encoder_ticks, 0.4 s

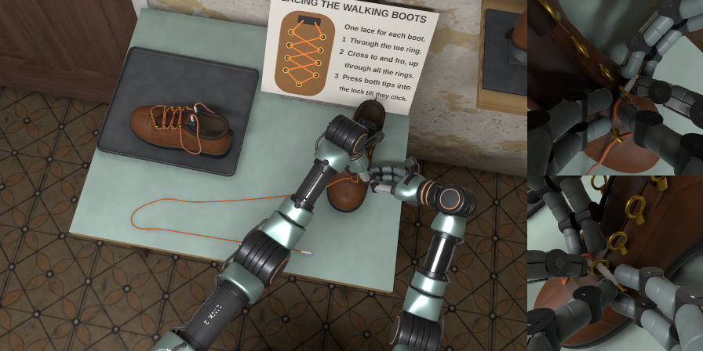R joints 55 -1 60 50 -91 52, 706 -43 841, 23 78 -58, 82 -48 -31, 0, tips 0 -7 145, 12 8 147, -12 3 145. L joints 76 -18 35 7 -100 66, 702 -3 862, 14 -25 -96, -68 -73 9, 4, tips 0 11 145, 12 -10 147, -12 -10 147. Torso joints 491. Base. Camera 131 58 2144, 34 11 -93, 34 -94 1
2669,2032,2725,2616,1014,2637,0,0,-7,145,12,8,147,-12,3,145,2917,1845,2451,2129,910,2803,4,0,11,145,12,-10,147,-12,-10,147,491,0,0,2048

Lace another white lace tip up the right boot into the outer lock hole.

2677,2055,2700,2636,1015,2617,0,0,-1,142,12,1,144,-12,2,144,2917,1845,2450,2129,910,2803,4,0,11,146,12,-10,146,-12,-10,146,491,0,0,2048
